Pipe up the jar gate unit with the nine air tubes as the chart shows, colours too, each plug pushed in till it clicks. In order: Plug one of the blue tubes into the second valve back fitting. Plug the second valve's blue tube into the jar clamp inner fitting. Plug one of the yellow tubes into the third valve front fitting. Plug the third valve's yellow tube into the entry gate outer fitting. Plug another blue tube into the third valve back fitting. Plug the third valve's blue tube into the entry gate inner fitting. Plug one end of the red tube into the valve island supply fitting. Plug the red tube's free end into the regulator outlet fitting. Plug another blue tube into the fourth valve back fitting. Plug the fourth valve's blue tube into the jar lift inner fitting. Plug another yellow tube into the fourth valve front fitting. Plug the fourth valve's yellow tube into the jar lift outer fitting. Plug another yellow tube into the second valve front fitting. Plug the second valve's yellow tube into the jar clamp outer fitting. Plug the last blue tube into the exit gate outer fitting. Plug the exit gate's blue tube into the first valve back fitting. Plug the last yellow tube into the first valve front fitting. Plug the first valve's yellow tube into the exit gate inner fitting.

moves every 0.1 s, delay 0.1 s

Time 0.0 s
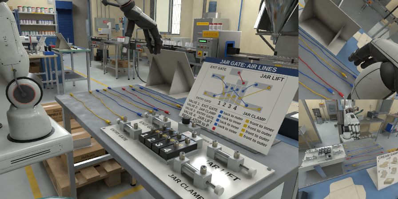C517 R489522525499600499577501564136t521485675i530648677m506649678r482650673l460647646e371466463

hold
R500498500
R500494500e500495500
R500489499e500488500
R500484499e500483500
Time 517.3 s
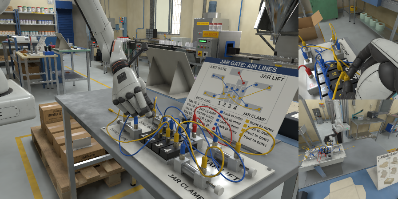C517 R503567438557582495491500400000t524553655i526580657m509564589r486561579l469559572e418429449

Rt504514492i503486492m500501498r499502498l500501499
R499499500t503510495i502490495
R499500500r500501499
R498506499500500498500m500500501l501499501
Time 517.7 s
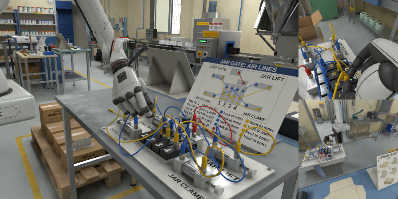C517 R503567437557582496491501400000t525552655i526580657m509565587r485562578l468560571e418429449

R497512499500500497500r500499501
R497513499t502511494i502489494m500499501
R499510500t502510495i502490495
hold
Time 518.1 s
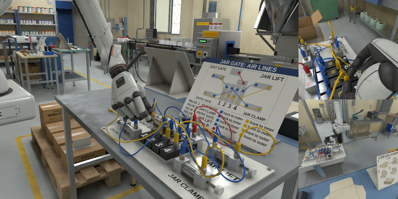C517 R503571437559581495491501400000t525552655i526580657m509564588r486561579l468559572e420431451

hold
R499499499
hold
hold
hold
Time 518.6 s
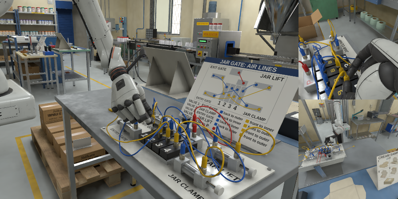C517 R503573437559581495491501400000t525552655i526580657m509564588r486561579l468559572e421432451

hold
R500500500
R500501500
R499502499
R499503499
R499504499
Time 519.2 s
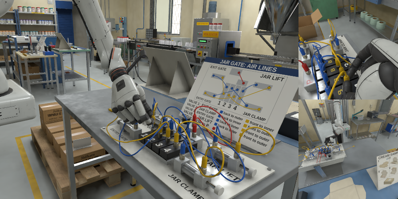C517 R503574437559581495491501400000t525552655i526580657m509564588r486561579l468559572e422433451

Rt501511495i502489494
hold
hold
hold
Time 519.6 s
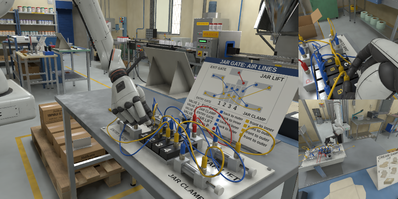C517 R503575437559581495491501400000t524552655i526580657m509564588r486561579l468559572e423433452

R499502500
R499505500
R499508500t501512494i502487493m500500501
R499510500t502515493i503485492
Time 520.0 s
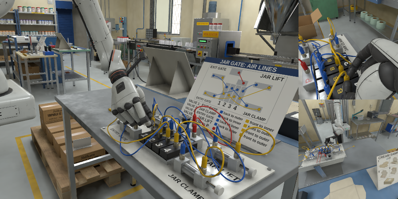C517 R503576437559581495491501400000t525552654i526580657m509564588r486561579l468559572e423434452

R499510500t502517492i503483491
R499511500500500500500t502519491i503481490
R500510500t502521489i503479488
Rt502524488i505477487
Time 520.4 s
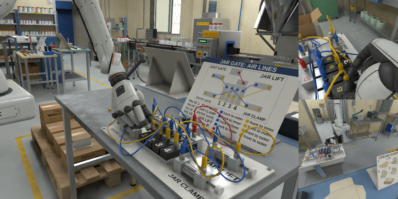C517 R503578437559580495491500400000t526552654i526580656m509564589r486561579l468559572e425436453

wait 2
R499503500
R498499499
R498497499
R499496499
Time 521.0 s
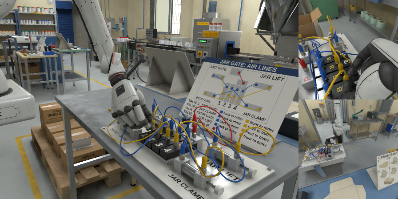C517 R503578437559581495491501400000t525553655i526580657m509564589r486561579l468559572e424435453

R499496500t502525486i505476485
hold
hold
hold
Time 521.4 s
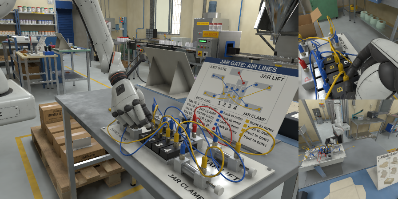C517 R503577437559581495491501400000t524553655i526580658m509564589r486561579l468559572e424435453

Ri505475484
R499500499
R499504500
R499507500t504524487i505476485m500500499
R499508500t504524486
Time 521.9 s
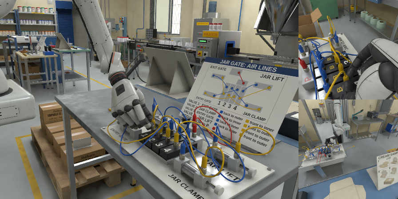C517 R503577437559580495491501400000t524553655i526580658m509564589r486561579l468559572e424435453

R499509500t504525486i505475484
hold
hold
R500508500
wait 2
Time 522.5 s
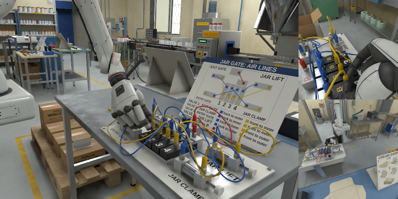C517 R503578437560580495491500400000t525553655i526580658m509564588r486561579l468559572e425436453

R499505500t502522488i504478486m500500502r500500501l501499501
R499503500t501510494i502490493m500499507r500500504l501498505
R498502500t500496498i499504497m500501511r500497511l501497510
R498500499t499491500i498510499m500499513r500497512l501498507
R498496499t499489501i498511500m500499510
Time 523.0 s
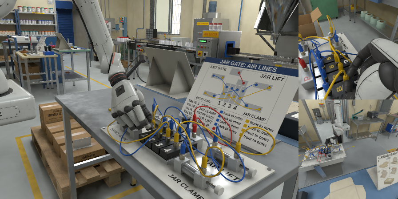C517 R502578437559581495491501400000t525552653i526582655m509564598r486559587l469556579e425436453

R499490500t500493501i499507501r500499504l501500503
R499480501t500498500i500501500r500499503
R500469502500498500500r500500501l500500503
R502458505500492500500t500501500l500499502
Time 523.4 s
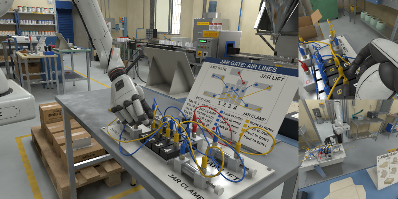C517 R502571438559581496492501400012t524543654i525590656m509562605r486557594l470556583e421433452

R504454509500486500500
R504459518500482499500
R501470526500481499500
R497482532500481500500
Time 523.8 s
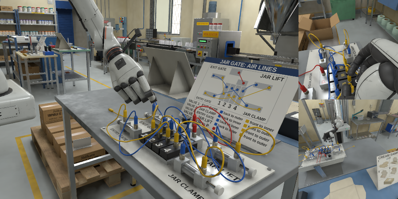C517 R504554445559580509514501401011t524544655i525590656m509562605r486557594l469555585e407422443

R494490534500481500500
R493495533500481499500
R492498531500481499500
R492499530500480500500
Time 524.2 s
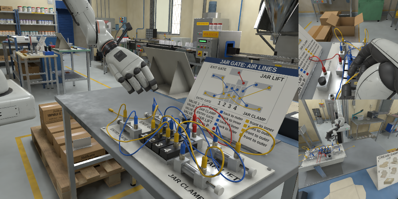C517 R502550460554581524541500409011t524544655i525590656m509562605r486557594l469555585e399418441

R491501528501480500500
R491501527501481500500
R490502527501481500500
R489503527501481500500
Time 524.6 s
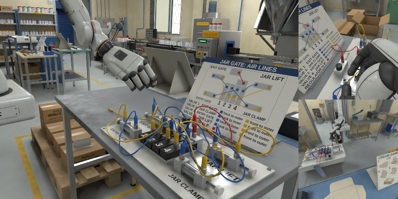C517 R498550474545581538566499425011t524544655i525590656m509562605r486557594l469555585e395417440

R488505525500480500500
R488505524500480500500
R486506523501481500500
R485507521501482500500
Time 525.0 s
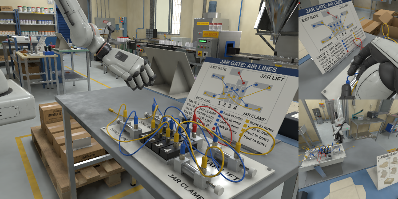C517 R492553486532581549585499447011t524544655i525590656m509562605r486557594l469555585e395417439

R484508520501482501500
R483509519501482501500
R482511519501482501500
R480512518501481500500
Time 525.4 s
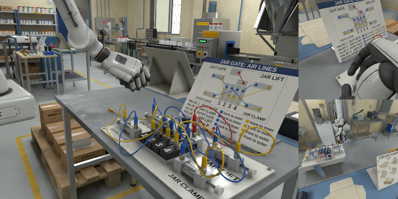C517 R485556495517582555596499471011t524544655i525590656m509562605r486557594l469555585e397417439

R479513518501481500500
R477516517501481501500
R476518517501480501500
R475521516501481501500
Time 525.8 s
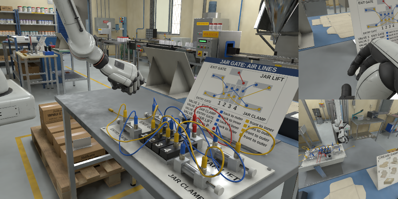C517 R475563504501582557600499500011t524544655i525590656m509562605r486557594l469555585e402419441

R475525516500481501500
R474531515500481501500
R474537514501481501500
R479534509502486501500
